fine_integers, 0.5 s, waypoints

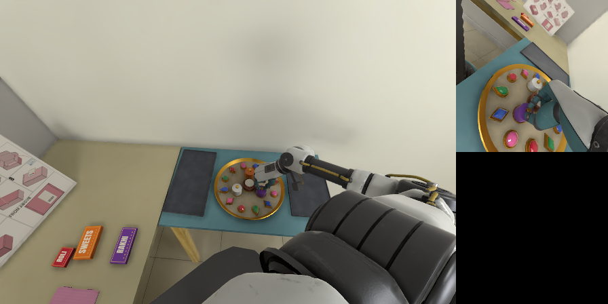R 304 -399 833, 0 0 -100, 65 76 0, 1, tips 15 35 124, 16 57 125, 6 45 63, -10 43 56, -22 42 51. Base. Head -36 50. Camera 52 -51 1547, 52 -37 -77, -58 -81 0
30358,-39926,83295,10809,29489,7,112,1504,3523,12412,1590,5740,12518,638,4530,6262,-1047,4257,5559,-2208,4160,5052,0,0,0,-6230,8723

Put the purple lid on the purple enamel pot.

31395,-40190,84696,10852,29474,1,3316,1491,1150,12416,1498,8318,12517,638,4431,6663,-1047,4157,5859,-2208,4060,5352,1,-31,0,-6225,8723
